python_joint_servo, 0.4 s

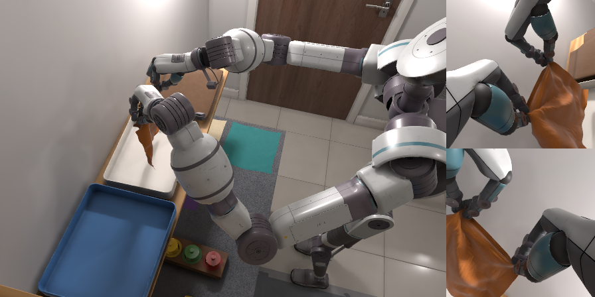R joints 81 16 -53 98 23 -88 45, 797 73 605, 43 0 -90, 89 17 43, 0, tips 20 48 154, 30 60 154, 6 58 153. L joints 69 31 -19 94 59 -85 -25, 802 218 617, 43 0 -90, -58 77 -28, 0, tips 21 -47 153, 30 -63 155, 6 -60 154. Torso joints 569. Base. Camera 420 898 1522, 10 -57 -82, -97 -23 4
right.servo_j([1.419, 0.273, -0.918, 1.707, 0.397, -1.537, 0.786])
right.gripper.move(0.000)
right.move_thumb(0.020, 0.048, 0.154)
right.move_index(0.030, 0.060, 0.154)
right.move_middle(0.006, 0.058, 0.153)
left.servo_j([1.211, 0.533, -0.338, 1.638, 1.021, -1.491, -0.439])
left.gripper.move(0.000)
left.move_thumb(0.021, -0.047, 0.153)
left.move_index(0.030, -0.063, 0.155)
left.move_middle(0.006, -0.060, 0.154)
torso.move(0.569)
base.move(0.000, 0.000, 0.000)

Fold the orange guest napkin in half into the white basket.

right.servo_j([1.401, 0.324, -0.921, 1.927, 0.383, -1.671, 0.850])
right.move_thumb(0.025, 0.080, 0.140)
right.move_index(0.028, 0.040, 0.145)
right.move_middle(0.007, 0.050, 0.149)
left.servo_j([1.132, 0.590, -0.290, 1.875, 1.033, -1.536, -0.324])
left.move_thumb(0.025, -0.078, 0.140)
left.move_index(0.029, -0.044, 0.146)
left.move_middle(0.007, -0.050, 0.149)
